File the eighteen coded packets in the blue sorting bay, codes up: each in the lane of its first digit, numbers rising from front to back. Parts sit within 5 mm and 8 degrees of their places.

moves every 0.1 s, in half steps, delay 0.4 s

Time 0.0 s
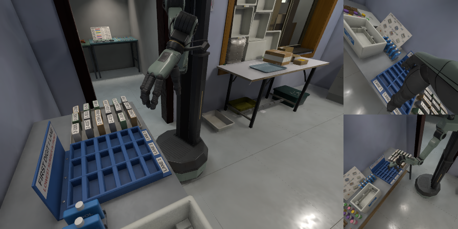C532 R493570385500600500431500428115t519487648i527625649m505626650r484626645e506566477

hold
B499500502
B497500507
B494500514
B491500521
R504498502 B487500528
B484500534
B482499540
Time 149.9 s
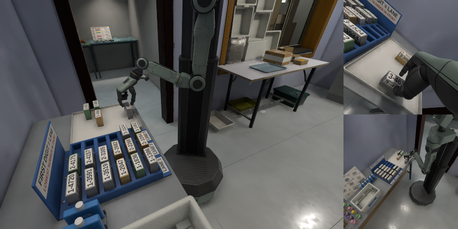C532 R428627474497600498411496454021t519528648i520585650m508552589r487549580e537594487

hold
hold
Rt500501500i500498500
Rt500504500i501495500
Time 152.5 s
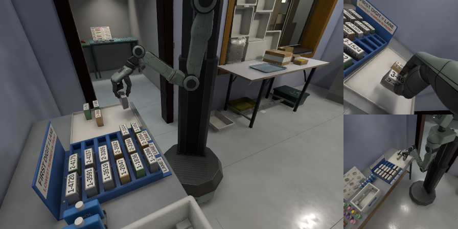C532 R424606466497600498411496454016t519532648i520579649m508554576r487551567e526594487

R458500402498502502500
R456498402
R458500402
R458500402
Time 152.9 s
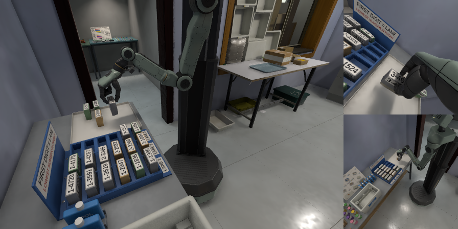C532 R413605442498600499411498454016t519532648i520579649m508554576r487551567e511591481

R458500402500502502500
R456498402
R456500402
R456502402
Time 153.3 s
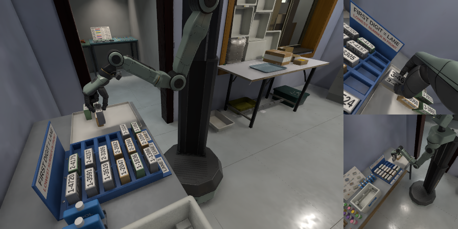C532 R405605423498600499411498455016t519532648i520579649m508554576r487551567e503588474

R459506406
R466524423
R474542444
R486544471
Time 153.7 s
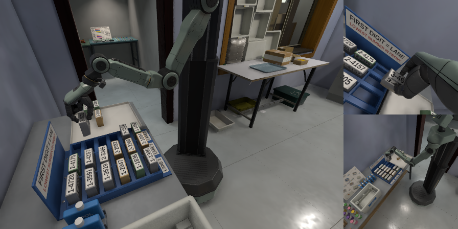C532 R394606399498600499410498456016t519532648i520579649m508554576r487551567e489578459

R495534490
R500520502
hold
R500500502
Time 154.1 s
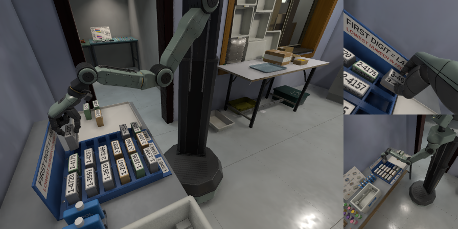C532 R388613386498600500410498456016t519532648i520579649m508554576r487551567e484572451

hold
R500502500
R498506500498502500500
R498514500
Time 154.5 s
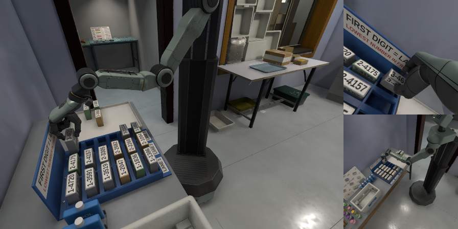C532 R388615386497600499410497456016t519532648i520579649m508554576r487551567e484573452

R498526500
R500536500
R500542502
R502544502
R502534500
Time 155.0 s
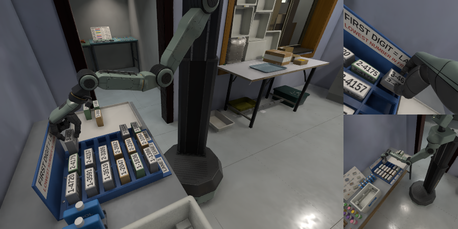C532 R387617385497600498410496457016t519532648i520579649m508554576r487551567e485573452

R500522500t502514497i502486497r500501500
R500510500
hold
hold
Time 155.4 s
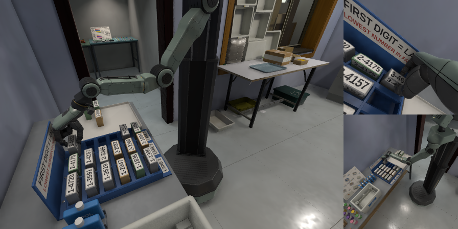C532 R387627386497600498410497457016t519532648i520579649m508554576r487551567e485574453

R500502500500502500500
hold
hold
Rt501511498i501490498
